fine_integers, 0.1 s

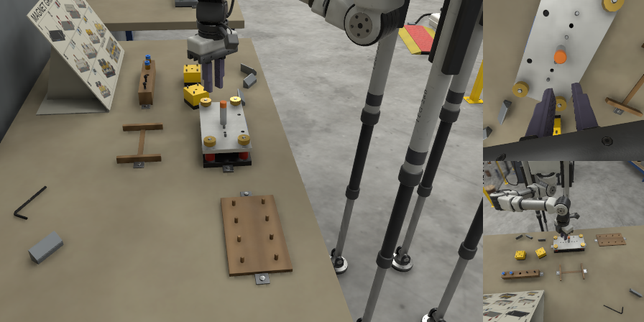R 637 95 137, 0 0 -100, 79 61 0, 22. Base. Camera 688 1062 608, -10 -81 -58, -99 11 2
63692,9480,13695,13926,28146,27,2184,0,0,0

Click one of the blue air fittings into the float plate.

67113,3462,13902,13944,28147,26,2184,-19,-20,-1
